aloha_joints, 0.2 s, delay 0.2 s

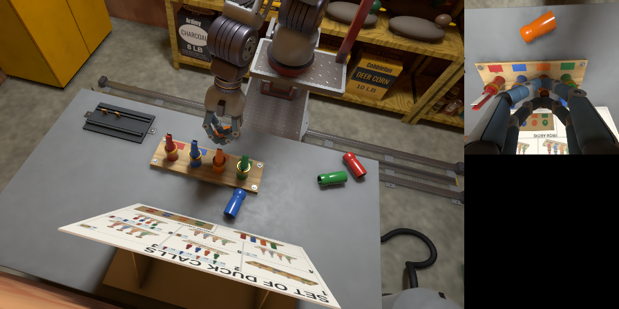R joints 16 17 118 5 35 -110, 771 -126 990, 18 0 -98, 0 100 0, 0, tips 18 -6 146, 18 6 147, -18 7 146, -18 -6 146. Torso joints 399. Camera 1188 -26 1583, -52 -8 -85, -26 96 6
[0.280, 0.294, 2.057, 0.084, 0.617, -1.912, 0.00, 0.018, -0.006, 0.146, 0.018, 0.006, 0.147, -0.018, 0.007, 0.146, -0.018, -0.006, 0.146, 0.399]

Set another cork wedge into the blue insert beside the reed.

[0.467, 0.342, 1.936, 0.088, 0.731, -2.047, 0.03, 0.018, -0.012, 0.146, 0.018, 0.011, 0.147, -0.018, 0.010, 0.146, -0.018, -0.010, 0.146, 0.399]
